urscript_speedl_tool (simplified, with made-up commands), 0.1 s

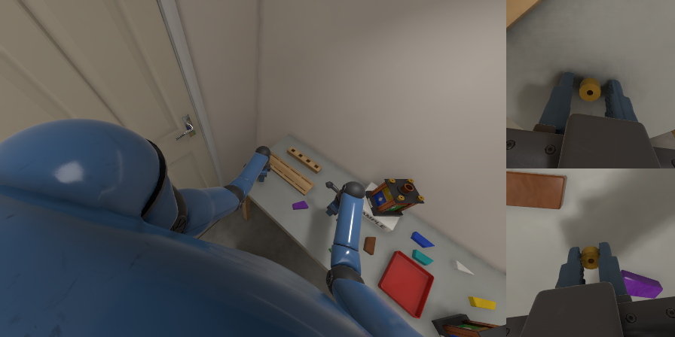R 385 809 289, 0 100 0, -80 0 -60, 20. L 50 875 528, 0 100 0, 2 0 -100, 39. Base. Camera 891, 0 83 56, 100 0 0

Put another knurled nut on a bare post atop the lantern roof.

right: speedl(in_tool([0.000, 0.000, 0.000, 0.00, 0.00, 0.00]), a=5)
right: rq_move(255)
left: speedl(in_tool([0.000, 0.000, 0.000, 0.00, 0.00, 0.00]), a=5)
left: rq_move(255)
set_base([0.000, 0.000, 0.00])
